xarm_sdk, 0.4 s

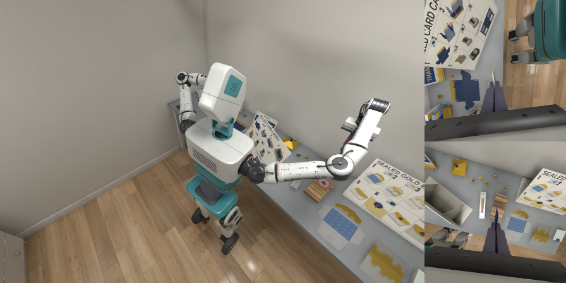R 459 -486 1209, 0 0 -100, -3 -100 0, 2. L 342 171 1128, 0 0 -100, -100 0 0, 2. Base. Camera -421 -413 1909, 49 49 -72, 68 -73 -3
right.set_servo_cartesian([458.6, -486.3, 1209.2, -179.9, -0.2, -1.8])
right.set_gripper_position(11)
left.set_servo_cartesian([341.9, 170.6, 1128.3, -179.9, -0.1, -90.0])
left.set_gripper_position(11)
base.move(0.0, 0.0, 0.0)

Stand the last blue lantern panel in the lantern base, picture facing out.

right.set_servo_cartesian([460.0, -484.9, 1209.1, -179.9, -0.3, -1.8])
right.set_gripper_position(0)
left.set_servo_cartesian([341.3, 171.2, 1128.4, -179.9, -0.1, -90.0])
left.set_gripper_position(0)
base.move(-43.2, -2.2, 5.6)
